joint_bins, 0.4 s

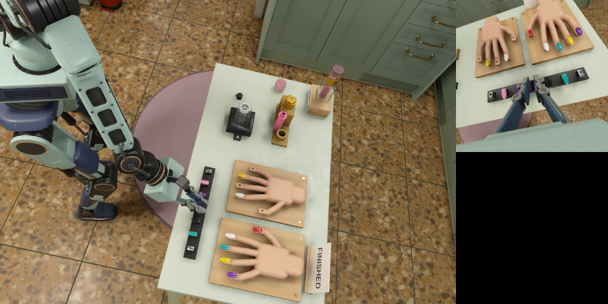R joints 62 43 4 112 -72 -23 -143, 429 -447 50, 61 -22 -76, -34 -94 0, 12. Torso joints 403. Camera 319 -789 1021, 20 45 -87, 98 -16 13

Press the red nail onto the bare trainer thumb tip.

125 123 135 117 100 139 164 0 128
